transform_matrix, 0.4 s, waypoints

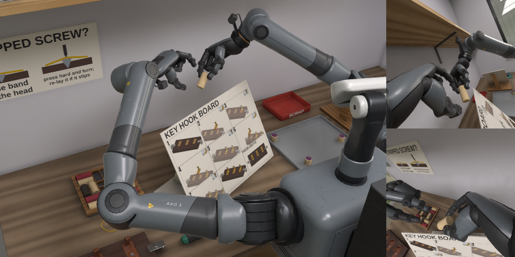R 620 64 1112, -39 63 -67, 92 21 -34, 9, tips 17 28 123, 25 62 125, 6 45 64, -14 43 56. L 602 141 1140, 13 -68 -72, -53 57 -63, 38, tips 17 -9 124, 27 -84 125, 6 -44 75, -13 -40 66. Base. Camera -441 627 1793, 72 -35 -60, -43 -90 1
right matrix: 0.069 0.917 -0.392 0.620 0.746 0.214 0.630 0.064 0.662 -0.336 -0.670 1.112; gripper: 0.009; thumb: 0.017 0.028 0.123; index: 0.025 0.062 0.125; middle: 0.006 0.045 0.064; ring: -0.014 0.043 0.056
left matrix: -0.839 -0.528 0.127 0.602 -0.462 0.571 -0.679 0.141 0.286 -0.628 -0.723 1.140; gripper: 0.038; thumb: 0.017 -0.009 0.124; index: 0.027 -0.084 0.125; middle: 0.006 -0.044 0.075; ring: -0.013 -0.040 0.066
base: 0.000 0.000 0.000

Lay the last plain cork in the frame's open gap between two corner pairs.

right matrix: 0.066 0.918 -0.390 0.618 0.741 0.216 0.636 0.073 0.668 -0.331 -0.666 1.108; gripper: 0.000; thumb: 0.019 0.038 0.120; index: 0.024 0.054 0.122; ring: -0.013 0.043 0.056
left matrix: -0.839 -0.529 0.130 0.603 -0.464 0.568 -0.680 0.134 0.285 -0.631 -0.722 1.136; gripper: 0.039; thumb: 0.017 -0.008 0.124; index: 0.026 -0.083 0.125
